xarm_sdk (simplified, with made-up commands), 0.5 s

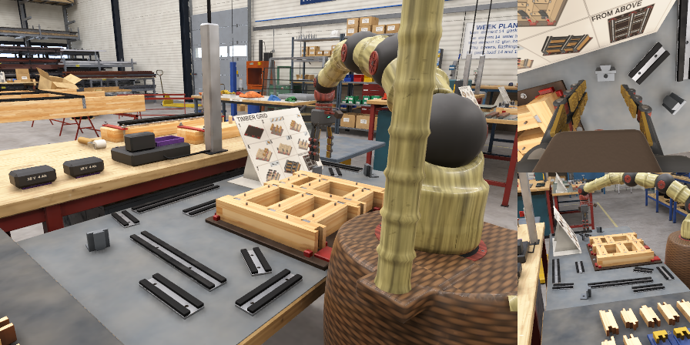R 735 -435 107, -1 0 -100, 2 -100 0, 68. Base. Camera -278 592 436, 78 -56 -27, -58 -82 0
arm.set_servo_cartesian([735.3, -434.7, 107.3, -179.7, 0.4, 1.1])
arm.set_gripper_position(439)
base.move(0.0, 0.0, 0.0)

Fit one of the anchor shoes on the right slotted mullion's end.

arm.set_servo_cartesian([740.7, -441.3, 87.2, -180.0, 0.2, 1.6])
base.move(0.1, 0.1, 0.0)
